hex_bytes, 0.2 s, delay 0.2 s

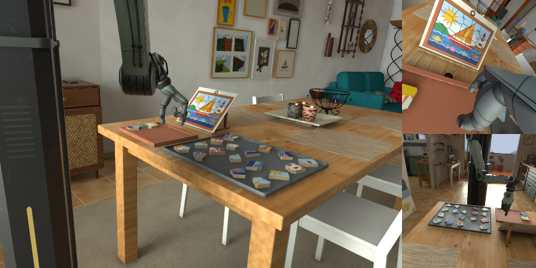R -108 302 1247, -12 99 -4, 92 13 36, 43, tips 19 14 149, 19 99 150, 8 52 90, -13 49 79. Base. Camera 371, 1 27 96, 100 -5 0

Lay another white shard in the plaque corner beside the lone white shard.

59491F7CB7D881D8DEA13800800800800800800800800800800800800800800800
